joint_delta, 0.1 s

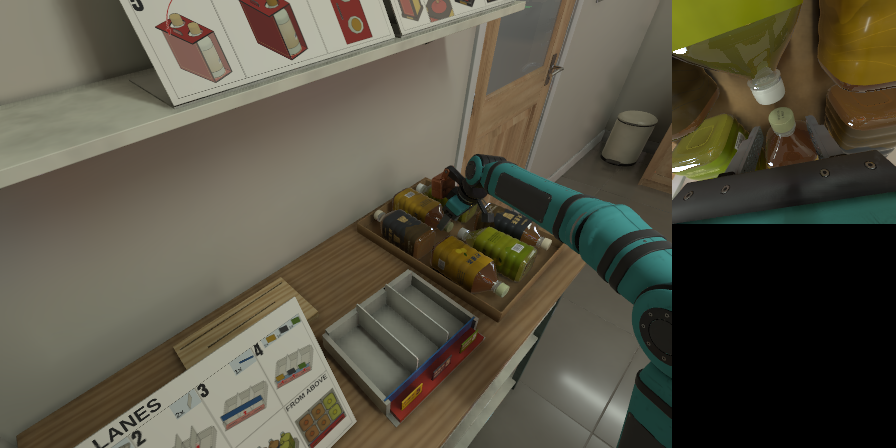R joints 52 10 95 14 57 -38, 566 -572 69, 35 -12 -93, 34 94 0, 60. Camera 392 309 769, 43 -65 -63, -86 -50 -7

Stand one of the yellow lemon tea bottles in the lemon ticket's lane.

R500505520504476492500
